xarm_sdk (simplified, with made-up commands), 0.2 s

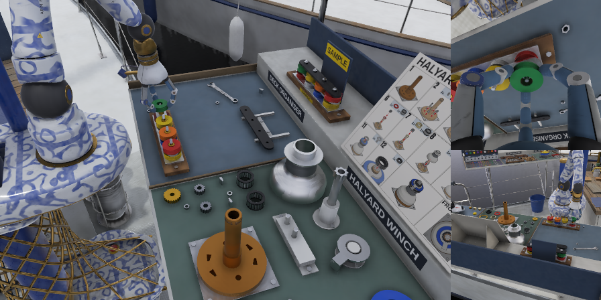R 349 112 947, 8 -4 -100, 81 59 4, 46, tips 0 -30 146, 28 16 146, -27 15 146. Base. Camera 178 -838 1577, 29 69 -66, 92 -38 1
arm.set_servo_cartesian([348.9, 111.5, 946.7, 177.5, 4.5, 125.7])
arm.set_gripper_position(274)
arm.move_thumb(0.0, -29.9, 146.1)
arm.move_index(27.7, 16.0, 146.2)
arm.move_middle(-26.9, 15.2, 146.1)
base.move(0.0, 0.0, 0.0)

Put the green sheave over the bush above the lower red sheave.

arm.set_servo_cartesian([349.0, 111.9, 933.5, 177.5, 4.4, 125.6])
arm.set_gripper_position(186)
arm.move_thumb(0.0, -19.7, 142.8)
arm.move_index(13.3, 8.6, 141.0)
arm.move_middle(-14.5, 7.4, 141.1)
base.move(0.1, 0.0, 0.0)
